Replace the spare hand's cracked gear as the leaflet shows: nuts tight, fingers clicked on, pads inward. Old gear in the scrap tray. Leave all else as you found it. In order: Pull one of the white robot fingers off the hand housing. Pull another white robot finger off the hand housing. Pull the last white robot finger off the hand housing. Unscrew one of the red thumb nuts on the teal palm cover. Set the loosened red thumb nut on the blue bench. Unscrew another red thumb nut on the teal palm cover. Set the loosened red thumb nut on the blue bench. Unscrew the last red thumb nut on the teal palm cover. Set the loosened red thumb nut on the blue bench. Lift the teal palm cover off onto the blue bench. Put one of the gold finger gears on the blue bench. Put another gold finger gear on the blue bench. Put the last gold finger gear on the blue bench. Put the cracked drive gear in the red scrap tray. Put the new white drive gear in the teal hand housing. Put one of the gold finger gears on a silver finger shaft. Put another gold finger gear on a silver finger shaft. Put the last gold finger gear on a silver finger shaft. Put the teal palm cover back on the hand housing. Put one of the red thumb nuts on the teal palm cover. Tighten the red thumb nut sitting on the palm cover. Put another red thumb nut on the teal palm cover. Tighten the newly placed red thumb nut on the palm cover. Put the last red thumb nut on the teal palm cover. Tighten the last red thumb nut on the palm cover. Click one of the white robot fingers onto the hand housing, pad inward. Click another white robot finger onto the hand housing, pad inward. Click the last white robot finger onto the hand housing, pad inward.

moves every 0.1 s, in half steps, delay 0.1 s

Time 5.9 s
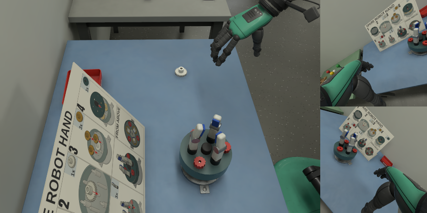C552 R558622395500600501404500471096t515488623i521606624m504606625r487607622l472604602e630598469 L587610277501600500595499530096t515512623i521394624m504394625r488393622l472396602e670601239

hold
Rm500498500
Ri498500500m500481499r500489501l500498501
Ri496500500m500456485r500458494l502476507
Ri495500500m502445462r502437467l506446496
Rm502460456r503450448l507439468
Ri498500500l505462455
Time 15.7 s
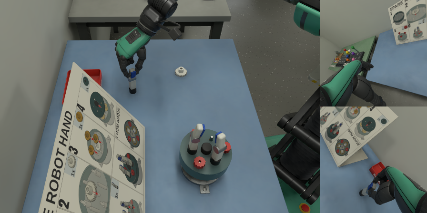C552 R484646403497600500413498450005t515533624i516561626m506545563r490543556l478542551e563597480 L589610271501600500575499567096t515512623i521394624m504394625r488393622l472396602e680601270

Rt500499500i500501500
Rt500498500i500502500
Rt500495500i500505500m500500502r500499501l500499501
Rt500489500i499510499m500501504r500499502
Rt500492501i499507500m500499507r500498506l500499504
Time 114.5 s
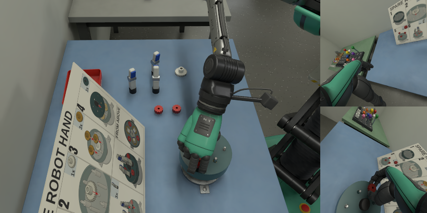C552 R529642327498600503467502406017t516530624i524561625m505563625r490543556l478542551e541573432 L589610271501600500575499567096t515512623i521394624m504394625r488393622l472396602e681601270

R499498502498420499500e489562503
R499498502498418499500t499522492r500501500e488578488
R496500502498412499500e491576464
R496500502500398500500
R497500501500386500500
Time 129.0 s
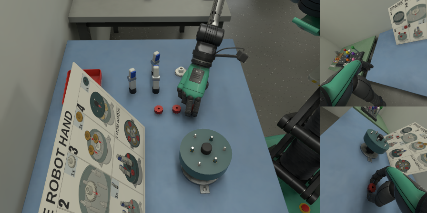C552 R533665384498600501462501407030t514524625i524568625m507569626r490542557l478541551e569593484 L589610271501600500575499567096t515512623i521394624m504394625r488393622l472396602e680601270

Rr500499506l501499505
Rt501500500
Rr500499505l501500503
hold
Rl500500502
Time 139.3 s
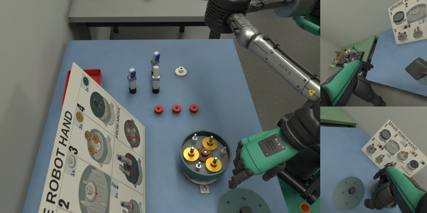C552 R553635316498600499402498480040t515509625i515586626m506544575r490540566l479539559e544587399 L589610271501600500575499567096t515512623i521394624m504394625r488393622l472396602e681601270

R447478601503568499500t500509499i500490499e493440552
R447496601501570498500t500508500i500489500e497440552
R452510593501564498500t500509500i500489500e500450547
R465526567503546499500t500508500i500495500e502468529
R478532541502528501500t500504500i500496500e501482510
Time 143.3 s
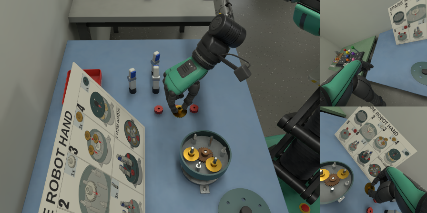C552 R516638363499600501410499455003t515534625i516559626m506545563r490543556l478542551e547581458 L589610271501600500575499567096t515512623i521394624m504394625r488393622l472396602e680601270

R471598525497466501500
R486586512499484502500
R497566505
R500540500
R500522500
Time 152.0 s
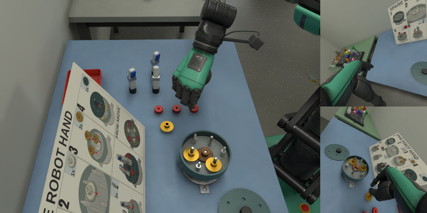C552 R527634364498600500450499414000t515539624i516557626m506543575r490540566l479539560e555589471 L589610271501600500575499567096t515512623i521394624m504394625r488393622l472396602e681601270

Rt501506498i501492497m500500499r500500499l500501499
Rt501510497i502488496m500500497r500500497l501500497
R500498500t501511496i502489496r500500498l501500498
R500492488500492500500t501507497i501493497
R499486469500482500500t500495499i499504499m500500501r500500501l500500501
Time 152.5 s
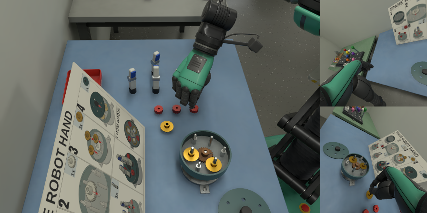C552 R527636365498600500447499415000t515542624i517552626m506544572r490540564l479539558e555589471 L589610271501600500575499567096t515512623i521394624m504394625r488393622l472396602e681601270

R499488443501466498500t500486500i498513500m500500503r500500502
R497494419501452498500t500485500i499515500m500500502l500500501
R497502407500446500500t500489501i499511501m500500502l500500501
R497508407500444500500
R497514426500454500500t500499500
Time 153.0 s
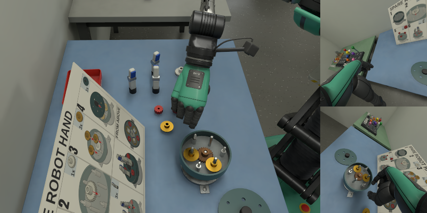C552 R526634349499600502479501402012t515528624i516566625m506544574r490540566l479539559e546583456 L589610271501600500575499567096t515512623i521394624m504394625r488393622l472396602e681601270

R500518449500468500500
R501514475500484500500
R501506491
R500500500497500501500
hold
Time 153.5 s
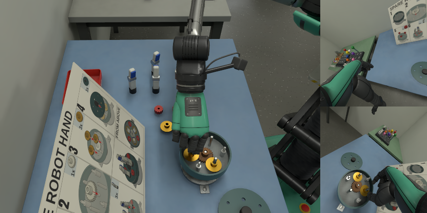C552 R526638337499600503505503400014t515527624i515567626m506544575r490540566l479539559e541583442 L589610271501600500575499567096t515512623i521394624m504394625r488393622l472396602e681601270

hold
R500508500
R500516500500502500500e499498497
R500526500e499500497
R501530498500502500500
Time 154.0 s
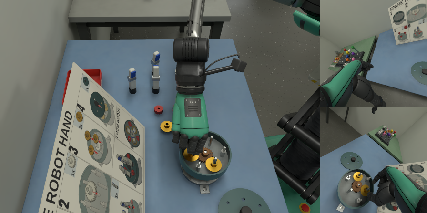C552 R526639337499600502505502400014t515527624i515567626m506544575r490540566l479539559e541583442 L589610271501600500575499567096t515512623i521394624m504394625r488393622l472396602e680601270

R501532498
R502534501t500501501i500497500
R502522501t500504501i500494500
R500508500500498500500t500505500i500494500
Rt500506500i500494500
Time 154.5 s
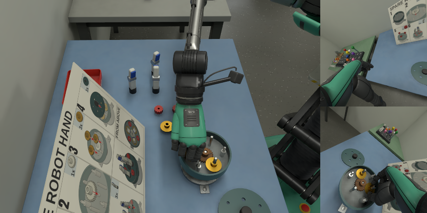C552 R526647337499600502504502400013t515527625i515566626m506544575r490540566l479539559e541585442 L589610271501600500575499567096t515512623i521394624m504394625r488393622l472396602e680601270

Rt500506500i501494500
Rt500505500i501493500
R499500502500498500500t501503499i501495499
Rt501510496i502489495m500500498r500500498l500501499
Rt502516494i503483493m500500497r500500497l501500497
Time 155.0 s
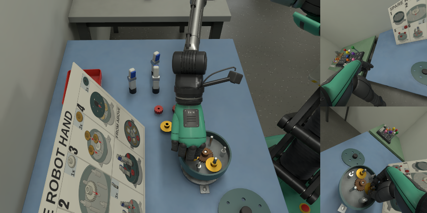C552 R526647336499600502505502400004t515533625i516559627m506544575r490540566l479539559e541585441 L589610271501600500575499567096t515512623i521394624m504394625r488393622l472396602e680601270

Rt502518493i503482492m500500497l501500497
R502498501i503482493m500500497r500500497l501500497
R502496501t501516495m500500497r500500497
R500480500t501514496i502484494m500500497l500500498
R500460500t502513496i501485495m500500497r500500497l500500498
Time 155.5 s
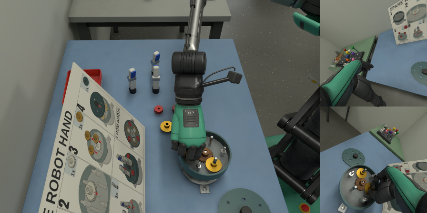C552 R526648337499600502506502400002t515534624i518558626m506544570r490540561l479539556e541585442 L589610271501600500575499567096t515512623i521394624m504394625r488393622l472396602e680601270

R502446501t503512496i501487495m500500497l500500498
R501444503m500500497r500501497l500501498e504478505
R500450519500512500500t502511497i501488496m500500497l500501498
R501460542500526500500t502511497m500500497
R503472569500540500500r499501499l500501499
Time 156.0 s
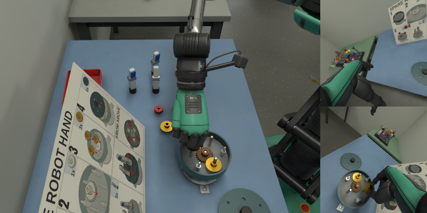C552 R526636337499600502504502400003t515533624i517558626m506544566r490541558l479540553e542581444 L589609271501600500575499567096t515512623i521394624m504394625r488393622l472396602e681600270

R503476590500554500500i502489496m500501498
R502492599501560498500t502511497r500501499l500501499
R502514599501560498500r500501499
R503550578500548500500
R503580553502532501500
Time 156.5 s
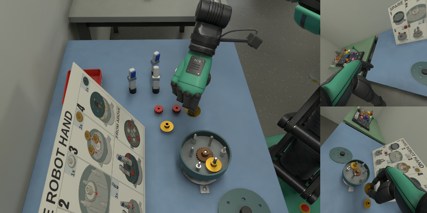C552 R526631359499600501460501408004t515533624i516558626m506545563r490542556l478541551e552586467 L589610271501600500575499567096t515512623i521394624m504394625r488393622l472396602e681600270

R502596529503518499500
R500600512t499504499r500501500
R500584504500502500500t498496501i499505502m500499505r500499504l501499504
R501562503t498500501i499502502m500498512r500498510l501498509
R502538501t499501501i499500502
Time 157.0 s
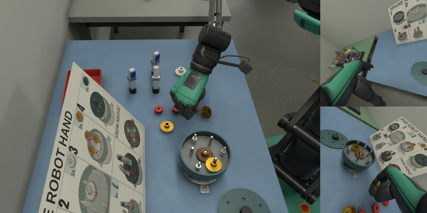C552 R526655369499600501441500419000t516539623i517552624m506545564r490542557l478541552e555592472 L589610271501600500575499567096t515512623i521394624m504394625r488393622l472396602e681600270

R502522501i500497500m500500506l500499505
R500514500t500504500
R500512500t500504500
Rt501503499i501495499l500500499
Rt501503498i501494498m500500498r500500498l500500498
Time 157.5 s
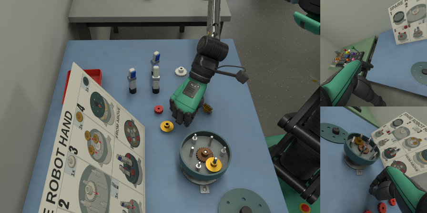C552 R526662369499600501441500419000t515540624i516553626m506543574r490540566l479539560e555593471 L589610271501600500575499567096t515512623i521394624m504394625r488393622l472396602e681600270

Rt501503499i501493498m500500497r500500497l501500497
R502488501498498499500t500501499i500497499r500500498l501500498
R502470504499494497500t500491501i499510502m500499500r500500501l501500500
R506458510496482491500t500479501i498524501m500500502r500500502l500500502
R512456519492464482500t500477500i498527499m500500503r500500502
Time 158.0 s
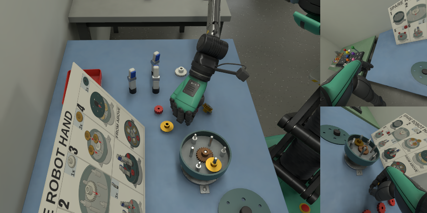C552 R527659369500600500442500418000t515538624i516552626m506543572r490540564l479539557e556593472 L589610271501600500575499567096t515512623i521394624m504394625r488393622l472396602e681600270

R518464525488450472500i499519498
R521476527487440467500t500492499l500500501
R520490528491434464500
R523500528496430460500
R528506528500424456500
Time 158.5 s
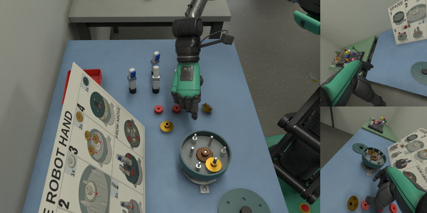C552 R533652376526597499487503401032t515515624i515579625m506543574r490540566l479539560e558593475 L589610271501600500575499567096t515512623i521394624m504394625r488393622l472396602e681600270

R529510526506422455500
R528514523511426458500e442488401
R524518519513442466500
R518518513512460479500
R511514509509478489500
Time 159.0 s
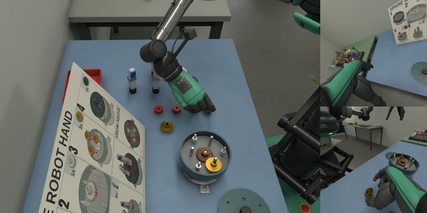C552 R540654383551581528546502411032t515514624i515579625m506543574r490540566l479539560e545590455 L589610271501600500575499567096t515512623i521394624m504394625r488393622l472396602e681600270

hold
hold
R502502501
R503508499
R503516499
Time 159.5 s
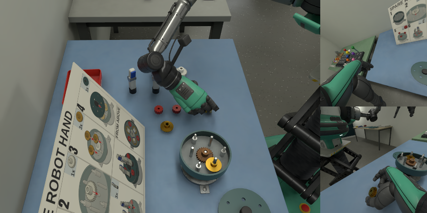C552 R542656385552576539558502419032t515514624i515579625m506543574r490540566l479539560e543591450 L589610271501600500575499567096t515512623i521394624m504394625r488393622l472396602e681600270

R500522500
R500524500
R500522500
R500522500
R500514500
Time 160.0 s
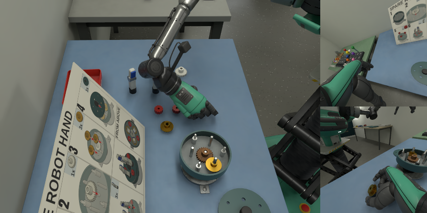C552 R543661385552576539558502419032t515514624i515579625m506543574r490540566l479539560e543593448 L589610271501600500575499567096t515512623i521394624m504394625r488393622l472396602e681600270

hold
hold
Rt500506500i500495500
hold
Ri500495500
Rt500504500i500496500
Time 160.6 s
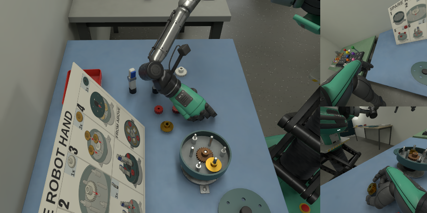C552 R543663385552576539558502419028t515517624i515577625m506543574r490540566l479539560e542594448 L589610271501600500575499567096t515512623i521394624m504394625r488393622l472396602e681600270

Rt500503500i500496500
Rt500503500i500496500
Rt500504500i500496500
Ri500496500
Rt500501500i500501500
Rt500503499i501497499m500500499l500500499
Ri501496499m500500497r500500497l500500498
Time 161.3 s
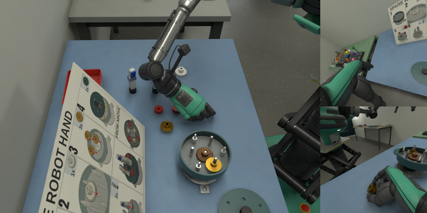C552 R543663385552576539558502419019t515523624i515571625m506543574r490540566l479539560e543594448 L589610271501600500575499567096t515512623i521394624m504394625r488393622l472396602e681600270

Rt500504499l500500497
Ri500497500m500500497r500500497
Rt500502500m500500497r500501498l501501498
Rr500501498
Rt500502500i500498500l500501499
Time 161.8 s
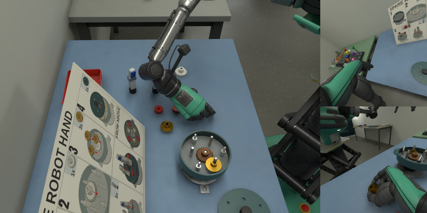C552 R543663385552576539558502419015t516526624i516567625m506543570r490540562l479539556e543594448 L589610271501600500575499567096t515512623i521394624m504394625r488393622l472396602e681600270

Rm500500499l500500499
R500492500i500497500
R500478500t500503500
R499464506493502508500
R494456515484506523500t500503499i500497499
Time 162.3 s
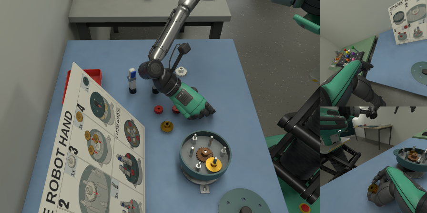C552 R542661385552576539558502419013t516527624i516566625m507543568r490541561l479540555e543593449 L589610271501600500575499567096t515512623i521394624m504394625r488393622l472396602e681600270

R490460524473512542500t500502500i500497500
R487474534465518559500t499499501i499500501m500500506r500499505l500499505
R486488540461520570500t499501501i500498501
R485500542459522578500t499503500i500496500e626536625
R483506541461522582500t500505500i501494500e644546610
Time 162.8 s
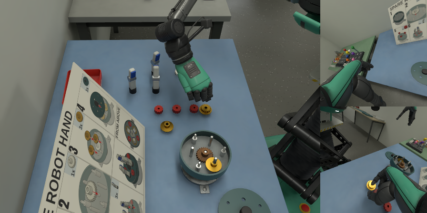C552 R538655391517598512547503412009t515529624i515564626m507543573r490540565l479539559e559593475 L589610271501600500575499566096t515512623i521394624m504394625r488393622l472396602e681600270

R488506528473516561500t500505500i500494500e612536571
R496502511488506528500t500504500i500494500
R499504502499502506500t500504500i501494500
Rt500504500i501494499
Rt500504500
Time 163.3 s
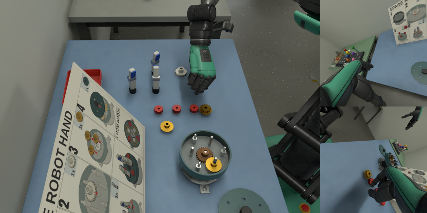C552 R534656396474596492535502406000t515536624i516555626m507543574r490540566l479539560e580599491 L589610271501600500575499567096t515512623i521394624m504394625r488393622l472396602e681601270

Rt500504500
R502498501499500502500t500499500i500503501
R506500494497496510500t500493500i499511500
R511502490493492519500t500487500i498515500
R516504489490490524500t500483500i499518500
